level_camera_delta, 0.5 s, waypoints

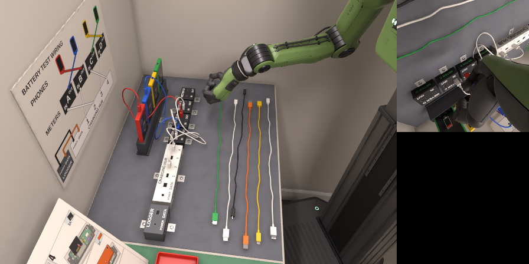R 24 702 876, -71 36 61, -28 65 -71, 7, tips 18 31 107, 18 63 108, 7 43 74, -10 40 66. Base. Camera 824, 0 73 69, 100 0 0

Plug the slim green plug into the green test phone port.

R542494534533490469499t500500500i500500500m500500500r500500500 B500500500
